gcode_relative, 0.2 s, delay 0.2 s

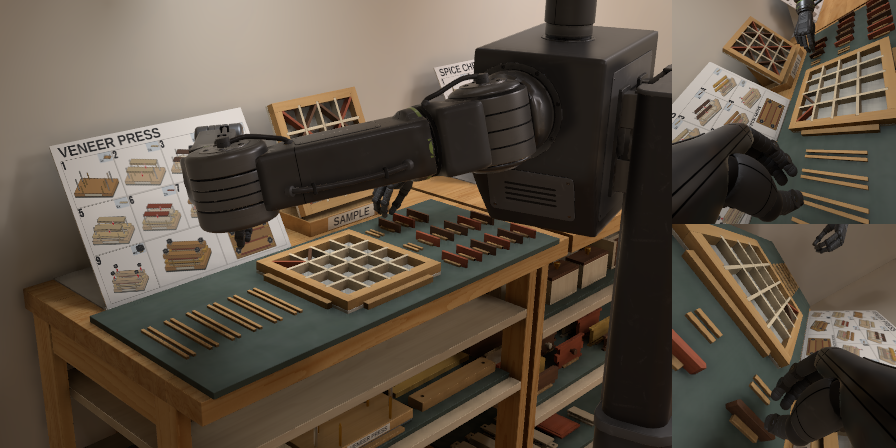R 521 -396 56, 28 2 -96, 31 95 11, 12, tips 13 27 105, 20 52 105, 5 51 105, -8 33 56, -18 33 51. L 519 108 164, 0 0 -100, -49 87 0, 13, tips 13 -27 105, 20 -52 106, 5 -52 105, -8 -34 56, -18 -33 50. Base. Camera -320 1216 705, 48 -80 -35, -86 -51 0

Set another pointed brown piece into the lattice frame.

T2 G91 G1 X0.0 Y0.0 Z0.0 A0.0 B0.0 C0.0 S12.8
